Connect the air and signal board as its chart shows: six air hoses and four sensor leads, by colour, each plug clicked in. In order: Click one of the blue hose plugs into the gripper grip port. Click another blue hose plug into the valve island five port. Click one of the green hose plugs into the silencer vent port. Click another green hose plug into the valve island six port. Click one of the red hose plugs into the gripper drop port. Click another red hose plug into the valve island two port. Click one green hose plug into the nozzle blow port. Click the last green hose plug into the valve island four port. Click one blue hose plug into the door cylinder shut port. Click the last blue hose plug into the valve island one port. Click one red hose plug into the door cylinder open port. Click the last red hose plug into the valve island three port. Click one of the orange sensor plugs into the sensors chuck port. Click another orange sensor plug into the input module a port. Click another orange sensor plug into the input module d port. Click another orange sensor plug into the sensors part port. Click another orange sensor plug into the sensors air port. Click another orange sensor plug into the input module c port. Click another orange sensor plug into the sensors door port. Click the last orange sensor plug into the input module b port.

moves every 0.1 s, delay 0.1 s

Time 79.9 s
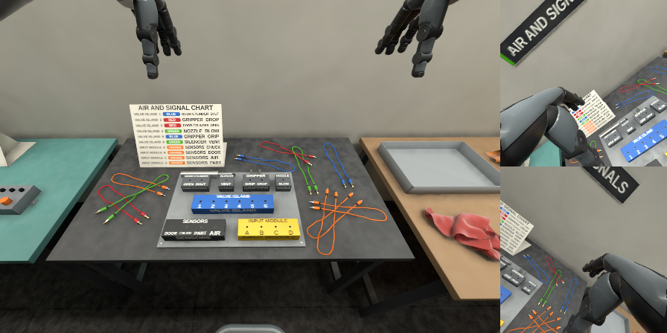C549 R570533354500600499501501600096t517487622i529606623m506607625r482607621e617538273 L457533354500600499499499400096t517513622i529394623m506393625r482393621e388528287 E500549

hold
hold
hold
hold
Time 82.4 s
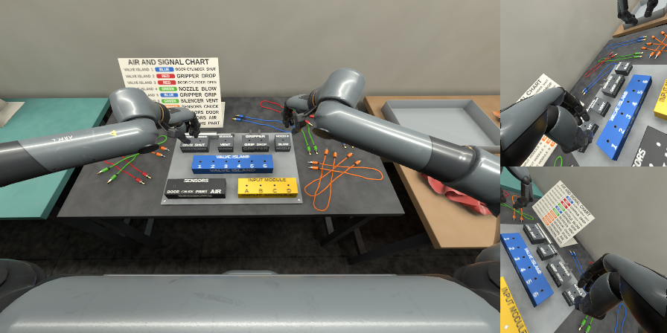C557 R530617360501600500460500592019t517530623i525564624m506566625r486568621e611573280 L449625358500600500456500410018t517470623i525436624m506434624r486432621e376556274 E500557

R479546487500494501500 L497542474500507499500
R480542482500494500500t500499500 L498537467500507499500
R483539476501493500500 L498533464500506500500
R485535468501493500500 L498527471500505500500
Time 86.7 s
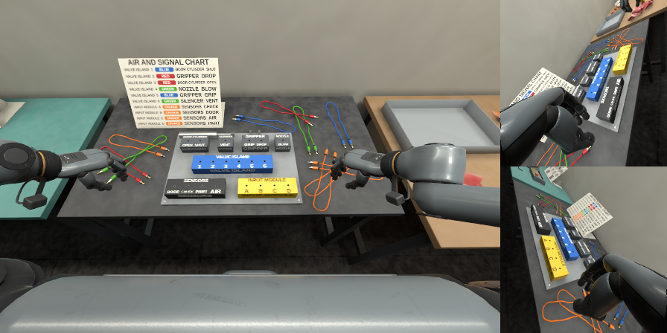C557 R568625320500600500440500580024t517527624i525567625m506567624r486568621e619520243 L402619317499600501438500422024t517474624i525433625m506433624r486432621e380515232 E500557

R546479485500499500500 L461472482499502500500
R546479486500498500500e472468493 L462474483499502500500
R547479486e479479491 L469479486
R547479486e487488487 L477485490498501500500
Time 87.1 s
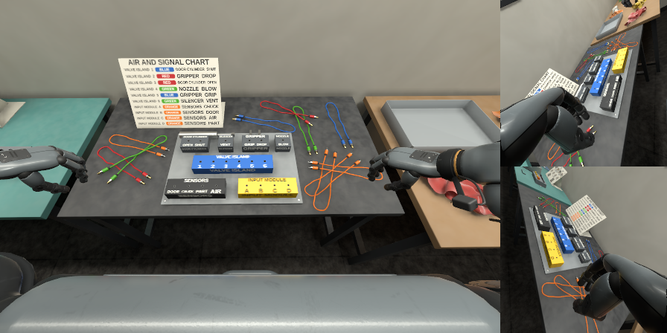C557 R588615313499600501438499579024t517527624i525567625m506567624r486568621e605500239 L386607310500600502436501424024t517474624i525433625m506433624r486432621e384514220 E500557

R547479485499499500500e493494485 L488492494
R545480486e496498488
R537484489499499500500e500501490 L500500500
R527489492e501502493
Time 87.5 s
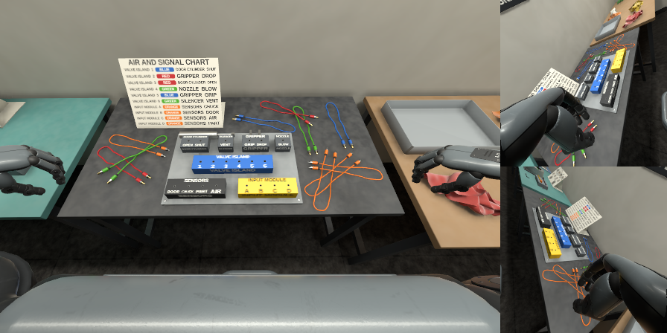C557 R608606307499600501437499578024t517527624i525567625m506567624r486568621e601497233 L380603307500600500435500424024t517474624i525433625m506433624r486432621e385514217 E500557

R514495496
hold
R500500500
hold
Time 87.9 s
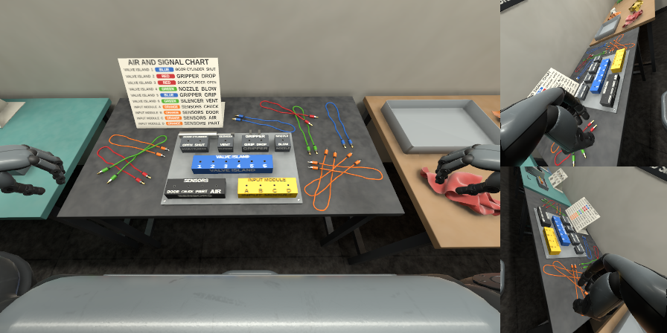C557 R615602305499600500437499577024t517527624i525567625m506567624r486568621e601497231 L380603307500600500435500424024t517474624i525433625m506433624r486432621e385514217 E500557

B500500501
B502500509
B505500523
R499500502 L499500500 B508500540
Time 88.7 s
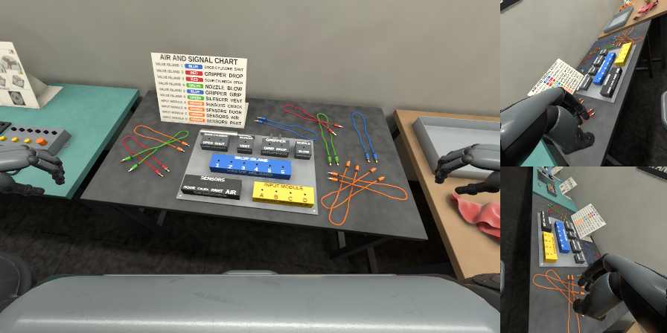C557 R615603305499600500437500577024t517527624i525567625m506567624r486568621e601497231 L380602307500600500435500424024t517474624i525433625m506433624r486432621e385514217 E500557

R500500500 L500500499 B515501570
B514501566
B513501559
B511501548
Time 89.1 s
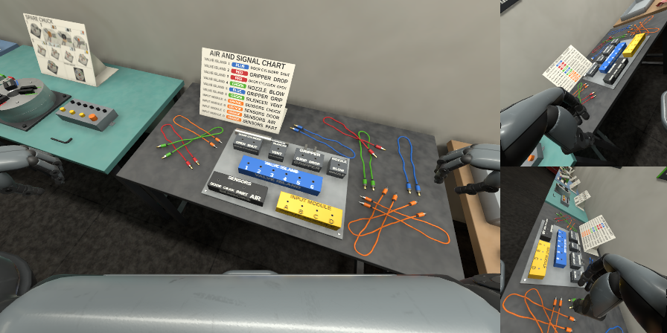C557 R615603305499600500437500577024t517527624i525567625m506567624r486568621e601497231 L380603307500600500435500424024t517474624i525433625m506433624r486432621e385514217 E500557

B508500535
R501500498 L501499500 B504500520
hold
R502499497 L502499500
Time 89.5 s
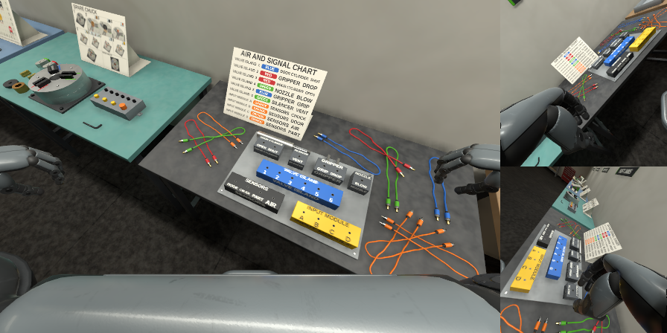C557 R615603305500600500437500577024t517527624i525567625m506567624r486568621e601497230 L380603307500600500435500424024t517474624i525433625m506433624r486432621e386514216 E500557

hold
R500500500 L500500500
hold
hold
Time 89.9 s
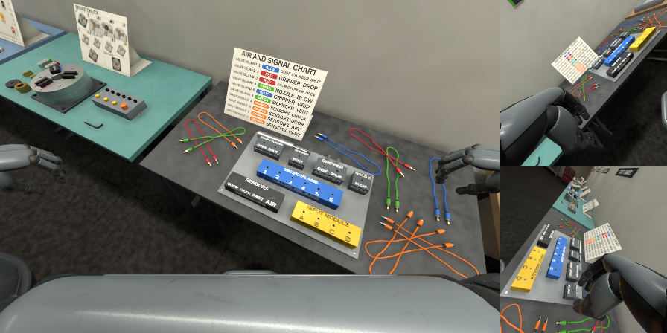C557 R615603305499600500437500577024t517527624i525567625m506567624r486568621e601497231 L380602307500600500435500424024t517474624i525433625m506433624r486432621e385514218 E500557

hold
hold
Rt500499500i500501500
Rt500493501i501509502m500494496r500497498
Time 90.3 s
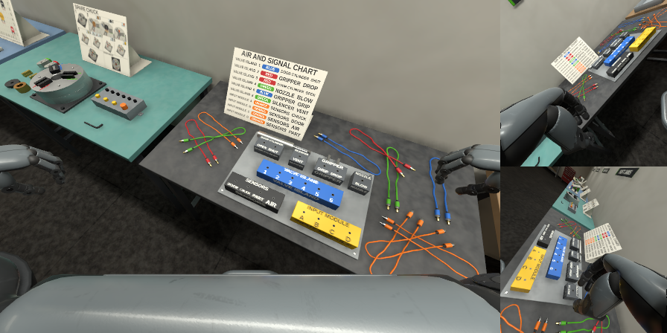C557 R615603304500600500437500577024t517527624i525567625m506567624r486568621e601497231 L380603307500600500435500424024t517474624i525433625m506433624r486432621e385514217 E500557

Rt500480502i502522502m500483482r501483488
Rt500469500i503532500m500478466r502475471
Rt500468497i503528497m500485462r501476456
Rt500478496i502518496m500494470r500489459
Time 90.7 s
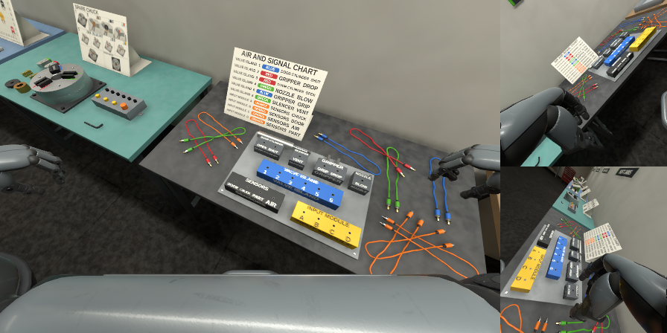C557 R615603304500600500437500577043t517509626i527588627m506551606r487551609e601497231 L380603307500600500435500424024t517474624i525433625m506433624r486432621e385514217 E500557

Rm500498484r500498476
Rm500499492r500501490
Rm500499497r500500497
hold
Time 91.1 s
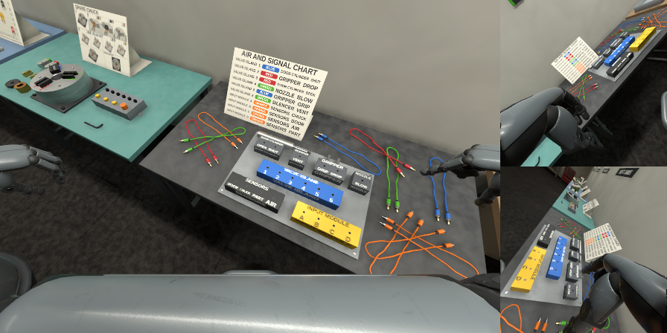C557 R615603304499600500437500577068t517488622i529601625m506544576r487540569e601497231 L380603307500600500435500424024t517474624i525433625m506433624r486432621e385514217 E500557

hold
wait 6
Re498498503
Re496495507
Rt500502501i500501500e495494509
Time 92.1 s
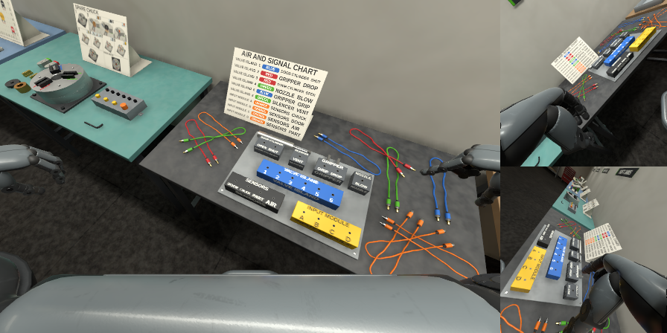C557 R615603304500600500437500577069t516487622i529602625m506544575r487540567e601497231 L380602307500600500435500424024t517474624i525433625m506433624r486432621e385514217 E500557

R499509510500505500500t500513502i499496500
R497522526500513500500t500517500i499490500
R497531536500517500500t500515497i499488499
R498533539500519500500t500511492i499490495
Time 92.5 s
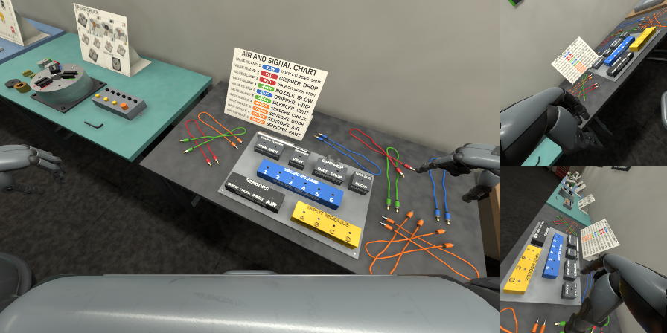C557 R615607310499600500444500583056t517498624i528597625m506544575r487540567e604498236 L380603307500600500435500424024t517474624i525433625m506433624r486432621e386514218 E500557

R497533539501519500500t500512486i499489488
R496533539501519499500t500511487i499488485
R496528535501517499500t500510492i499490489
R496522527501514499500t500510497i499490495
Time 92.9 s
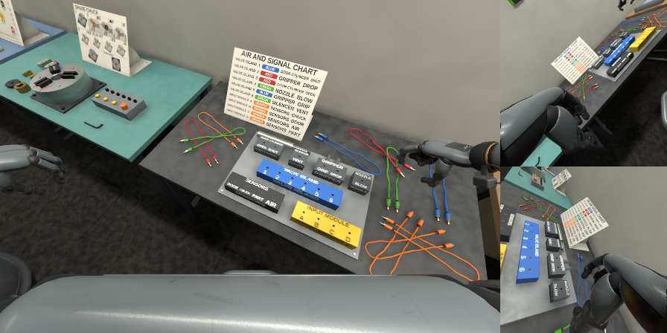C557 R614622326499600499469500595031t517514611i527580614m506544575r487540567e615513241 L380603307500600500435500424024t517474624i525433625m506433624r486432621e385514217 E500557

R497518523501511499500t500511500i499490499
R498517524501510499500t501510500i499488500
R500520528501513499500t501501499i500497498m500500499r500500499
R500525532501515500500t500493499i500499499m500501500e518577493
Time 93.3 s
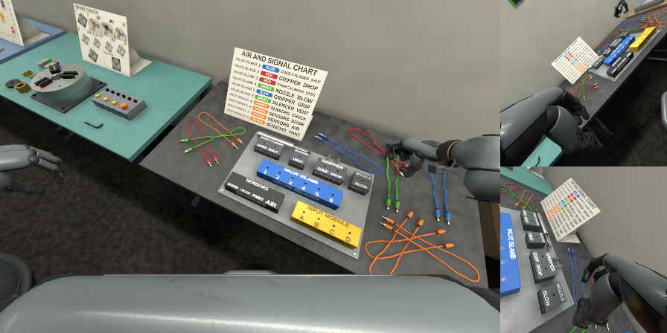C557 R612631337500600500487500599013t517526608i526568609m506544575r487540567e621525245 L380603307500600500435500424024t517474624i525433625m506433624r486432621e385514217 E500557

R497529536501516500500t500497500i500498500m500501500e511591498 Le500501499
R498532537500518499500t500501500m500500501e498591509
R495532540500519499500e487581520
R494534540500520499500t500504500r500500501e479569528
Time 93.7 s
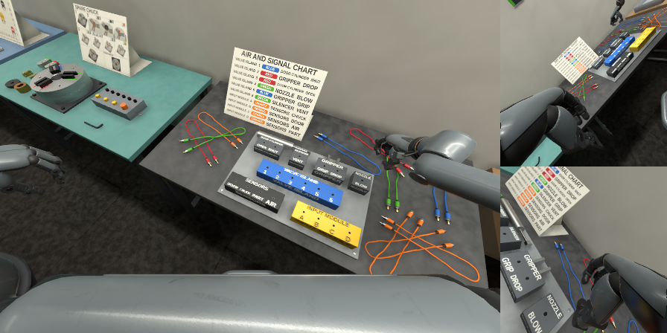C557 R612643351499600500511500599014t517524608i526564609m506544575r487540566e625560245 L380602307500600500435500424024t517474624i525433625m506433624r486432621e385514217 E500557

R494534539501519499500t500504500e474557532
R494533537501519499500t500508498i499492497m500500498r500500499e470547534
R495530529501517499500t500501500i500499500m500500499r500501500
R496523519501513499500t500502499i500497499r500500499
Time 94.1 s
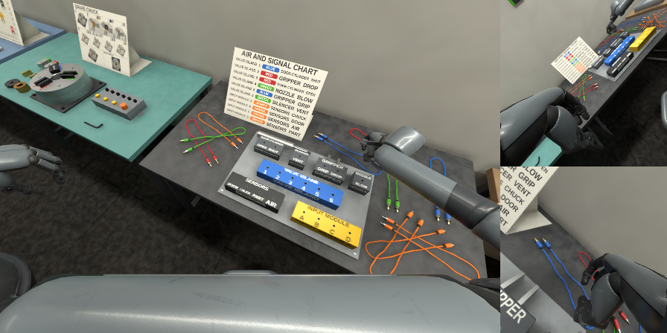C557 R611658367499600499539501592007t517529607i525562609m506544575r487540567e615585259 L380603307500600500435500424024t517474624i525433625m506433624r486432621e385514217 E500557

R498514510501509499500t500499501i501504501m500500501r500500501
R499505504
hold
hold
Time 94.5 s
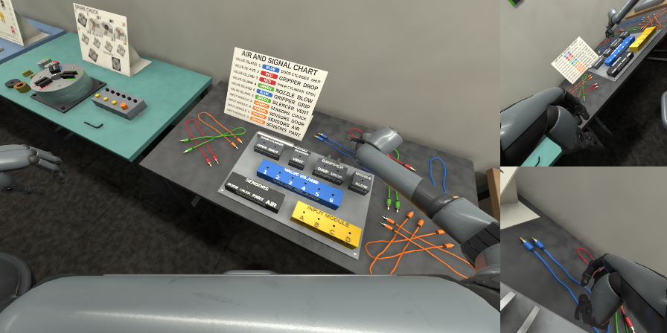C557 R610665372500600500552501586006t517530607i525562608m506544575r487540567e608592265 L380603307500600500435500424024t517474624i525433625m506433624r486432621e385514217 E500557

hold
R501511504500506500500
R501522507500512500500
R500525507500512500500
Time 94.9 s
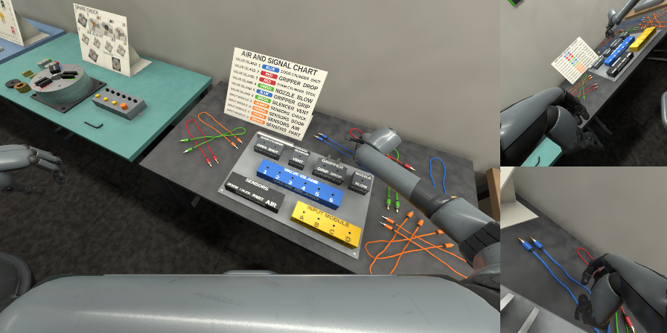C557 R610667373500600500555500584007t517530608i525563609m506544575r487540567e607594266 L380602307500600500435500424024t517474624i525433625m506433624r486432621e385514217 E500557

R501522506501510499500
R501519504501507499500
R500515502500504500500
R501511500500502500500
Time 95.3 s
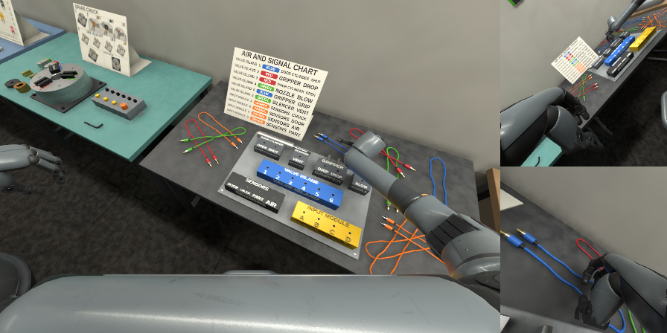C557 R610677376500600500567500575007t517530608i525563609m506544575r487540567e599599271 L380603307500600500435500424024t517474624i525433625m506433624r486432621e385514217 E500557

R500508500
hold
hold
hold
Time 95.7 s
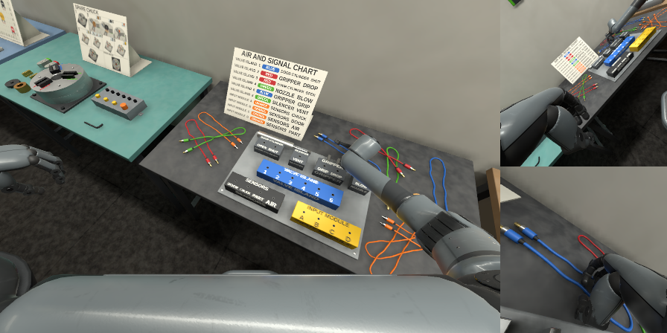C557 R610680376500600500568500573007t517530608i525563609m506544575r487540567e596601273 L380603307500600500435500424024t517474624i525433625m506433624r486432621e385514217 E500557

hold
hold
R501502500
R500504500
hold
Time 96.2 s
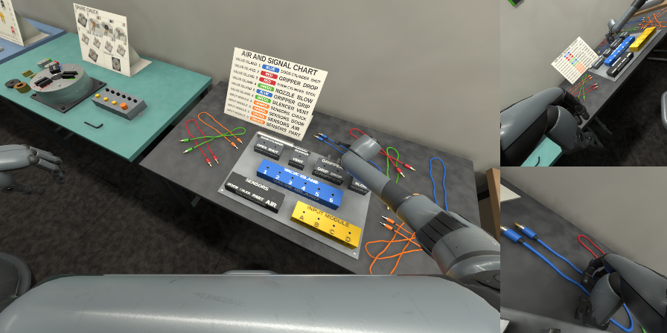C557 R610681376500600500568499573007t517530608i525563608m506544575r487540567e596601273 L380603307500600500435500424024t517474624i525433625m506433624r486432621e385514217 E500557

hold
Rt500499500i500500501
hold
Rt500503500i500498500
Rt500505500i500495500
hold
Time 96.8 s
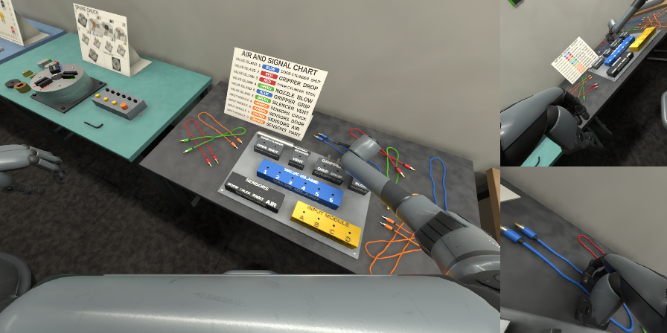C557 R610681376501600501568499573006t517531607i525563609m506544575r487540567e596601273 L380603307500600500435500424024t517474624i525433625m506433624r486432621e385514217 E500557

Ri500495500
Rt500502500i500495500
Ri500495500
Rt500502500i500495500
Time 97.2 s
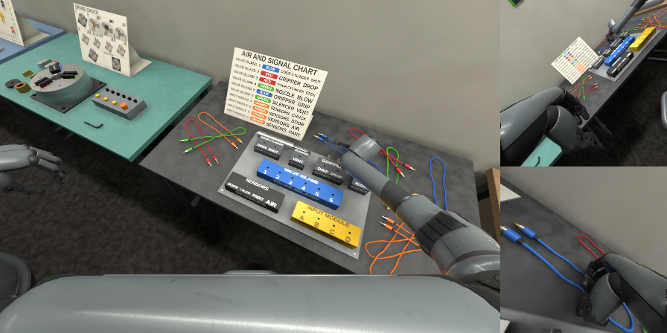C557 R610681376500600501568499573000t518535607i525556609m506544575r487540567e596601273 L380603307500600500435500424024t517474624i525433625m506433624r486432621e385514217 E500557

Rt500503500i500495500
Ri500495500
Rt500504500i500495499
Rt500502500i500497499
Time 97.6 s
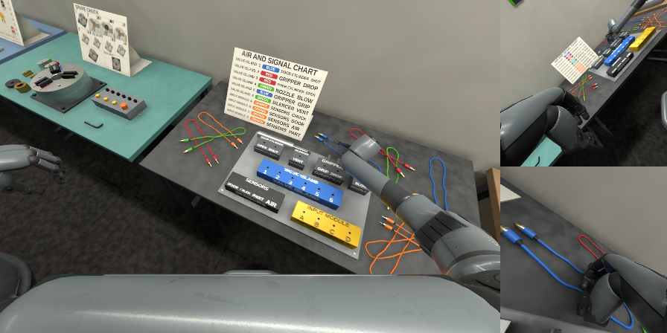C557 R610681376500600501568499573000t517536608i524553610m506544575r487540567e596601273 L380603307500600500435500424024t517474624i525433625m506433624r486432621e385514217 E500557

Rt501503499i500497498m500500499r500500499
Rt501505497i500494496m500500497r500500497
Rt501507496i499493495
Rt501507497m500500497r500500497
Rm500500497r500500497
Rm500500497r500500497
Rm500500497r500500497
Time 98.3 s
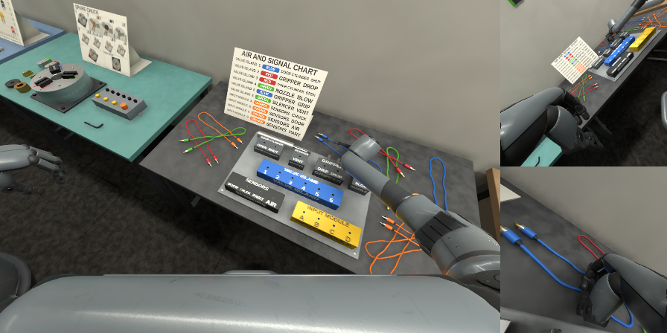C557 R610681376500600501568499573000t517536607i524552609m506544571r487540563e596601273 L380603307500600500435500424024t517474624i525433625m506433624r486432621e385514217 E500557

Rm500500497r500500497
Rm500500497
Rm500500497r500501497
Rm500500497
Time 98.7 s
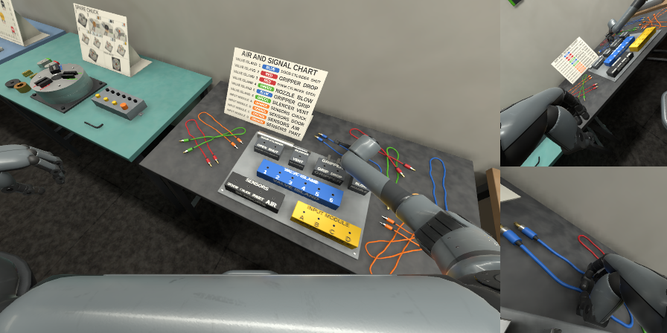C557 R610681376500600501568499573000t517536607i524552609m506544567r487540560e596601273 L380603307500600500435500424024t517474624i525433625m506433624r486432621e385514217 E500557

Rm500500497
Rm500501498r500501499
hold
R500501499r500501499
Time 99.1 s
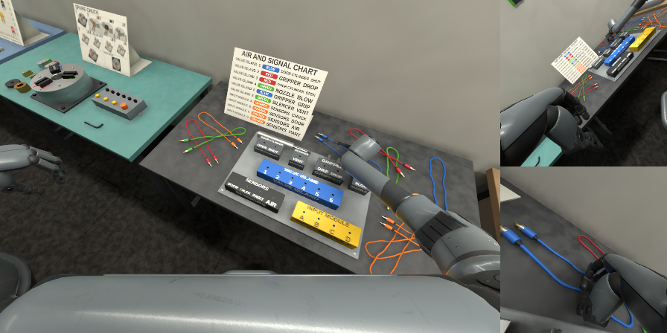C557 R610681376500600501568499573000t517536607i524552609m506545564r487542557e596601273 L380603307500600500435500424024t517474624i525433625m506433624r486432621e385514217 E500557

R500496499r500501499
R500490500
R500480500499500499500
R500471500498500497500e512489499
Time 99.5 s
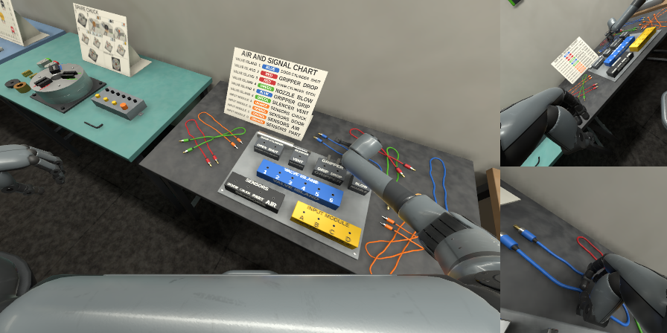C557 R610678376501600500568500573000t517536608i524552609m506545564r486543556e597600272 L380602307500600500435500424024t517474624i525433625m506433624r486432621e385514217 E500557

R499462500496500496500e514486500
R499456500495500496500e513485502
R499452501495500496500e512485503
R499451501495500495500e510484505
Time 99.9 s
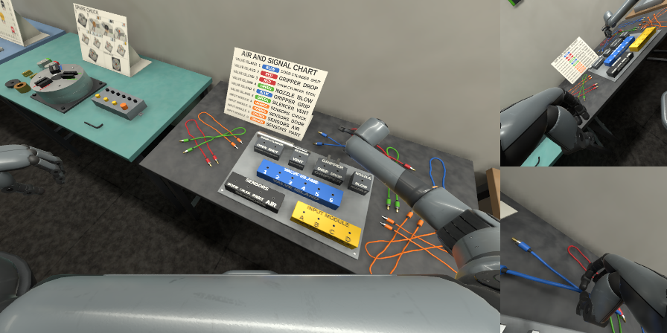C557 R610661376506600495568499573000t517536608i524552609m506545564r486543556e603595272 L380603307500600500435500424024t517474624i525433625m506433624r486432621e385514217 E500557

R499451501495500495500e509484507
R499451501495500495500e507484508
R499451500496499496500e507484508
R499451500496499497500e507483507
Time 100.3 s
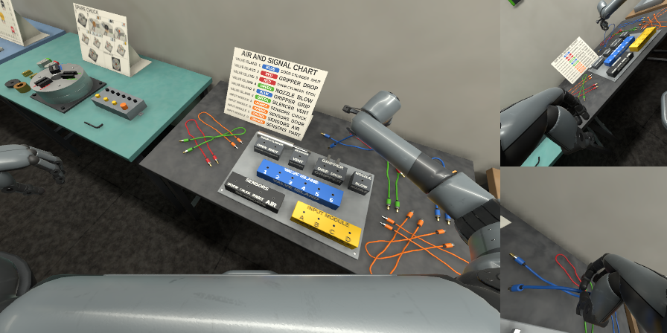C557 R610639376514598488568499574000t517536607i524553610m506545564r486543556e607588274 L380602307500600500435500424024t517474624i525433625m506433624r486432621e385514217 E500557

R499451499497498497500
R499451499498497498500
R499451499498497498500
R499451499498497498500
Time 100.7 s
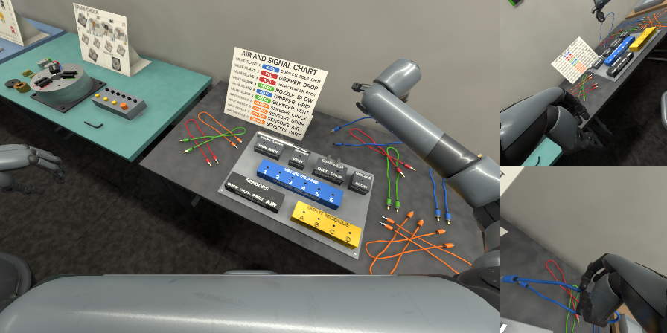C557 R610618375518597486565499576000t517536607i524553610m506545564r486543556e610581276 L380602307500600500435500424024t517474624i525433625m506433624r486432621e385514217 E500557

R499452498498497498500
R499451499498497498500e504480507
R499452499498497499500e503479508
R499451498498497499500e502480508
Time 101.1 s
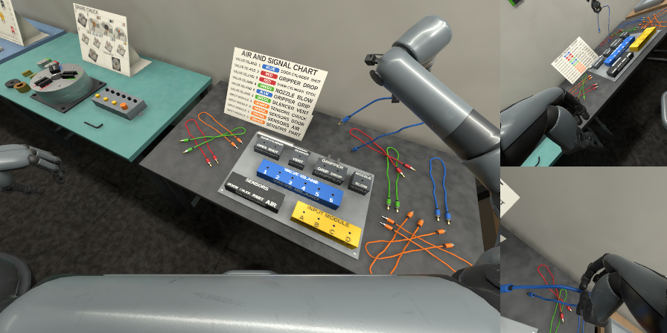C557 R609597375522596484561499579000t517536607i524553610m506545564r486543556e612574279 L380602307500600500435500424024t517474624i525433625m506433624r486432621e385514217 E500557

R499452498498496498500
R499451499499496498500
R499451499499497498500
R499452498498497498500
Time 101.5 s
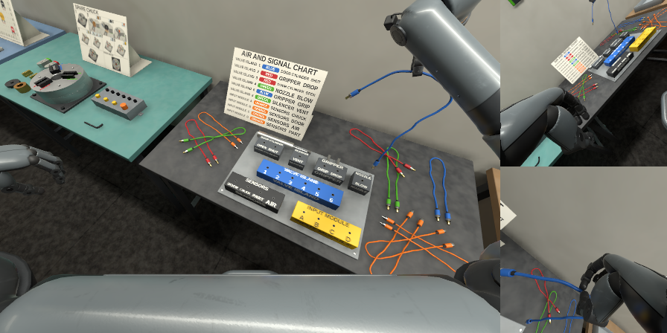C557 R609575374525595484556499583000t517536607i524553610m506545564r486543556e612565282 L380603307500600500435500424024t517474624i525433625m506433624r486432621e385514217 E500557

R499452498498497498500
R499453499499497498500
R499461499499497499500
R499471499499498499500
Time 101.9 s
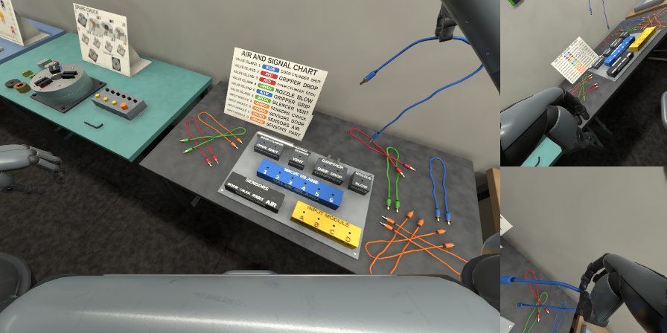C557 R609555374529594483552499585000t517536607i524553610m506545564r486543556e610556288 L380603307500600500435500424024t517474624i525433625m506433624r486432621e385514217 E500557

R500485499
hold
hold
hold
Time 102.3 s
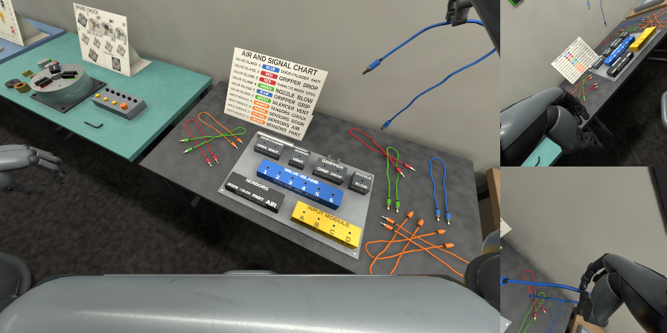C557 R609549373529594483551500586000t517536607i524553610m506545564r486543556e609553290 L380603307500600500435500424024t517474624i525433625m506433624r486432621e385514217 E500557

R500499500
hold
hold
hold
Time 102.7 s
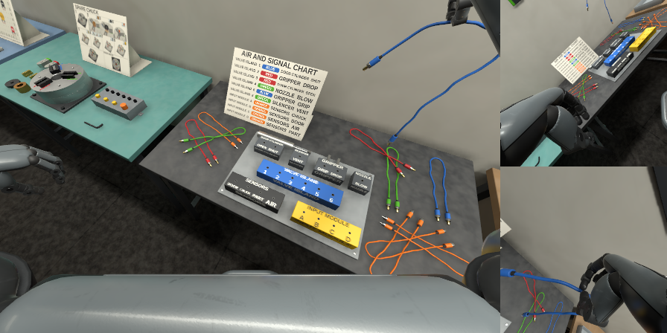C557 R609549373530594483551500586000t517536607i524553610m506545564r486543556e609553290 L380603307500600500435500424024t517474624i525433625m506433624r486432621e385514217 E500557

hold
hold
hold
hold
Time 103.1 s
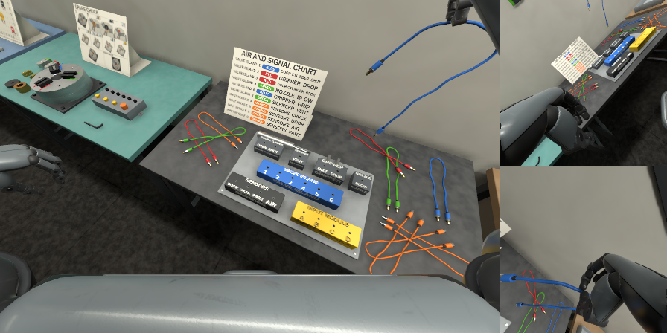C557 R609549373529594483551500586000t517536607i524553610m506545564r486543556e609553290 L380603307500600500435500424024t517474624i525433625m506433624r486432621e385514217 E500557

hold
hold
hold
hold
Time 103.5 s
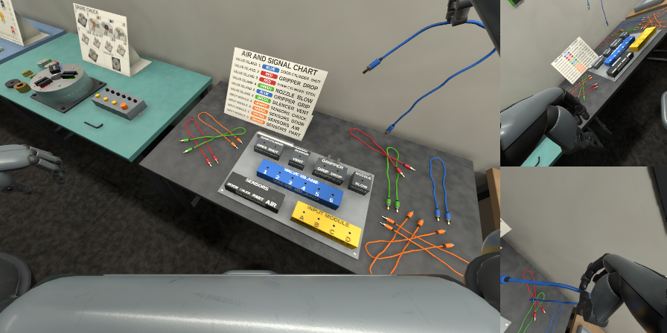C557 R609549373529594483551500586000t517536607i524553610m506545564r486543556e609553290 L380603307500600500435500424024t517474624i525433625m506433624r486432621e385514217 E500557

hold
hold
hold
hold
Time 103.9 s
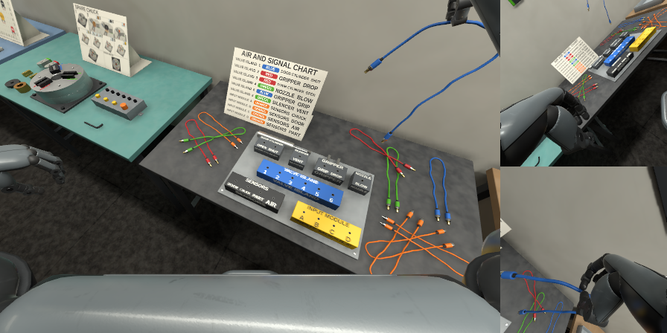C557 R609549373529594483551500586000t517536607i524553610m506545564r486543556e609553290 L380603307500600500435500424024t517474624i525433625m506433624r486432621e385514217 E500557

hold
hold
hold
hold
